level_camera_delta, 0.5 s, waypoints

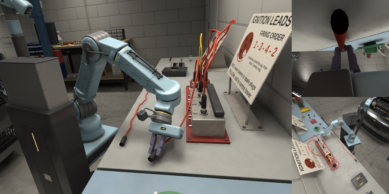R -11 379 503, -34 73 -59, 86 -1 -51, 15. Base. Camera 409, -3 37 93, 100 9 0

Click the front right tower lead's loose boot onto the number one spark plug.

R542420599525531452485 B500500500
